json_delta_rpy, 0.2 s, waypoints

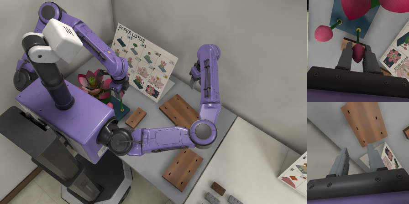R 520 -351 258, 0 0 -100, -83 56 0, 42. L 297 -51 190, 0 0 -100, 99 11 0, 27. Base. Camera -150 -451 1085, 48 23 -85, 53 -85 7

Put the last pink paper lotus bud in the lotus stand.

{"right": {"position": {"x": 0.2, "y": -0.2, "z": -0.2}}, "left": {"position": {"x": 1.4, "y": 0.7, "z": -1.7}, "grip": 0.27}}
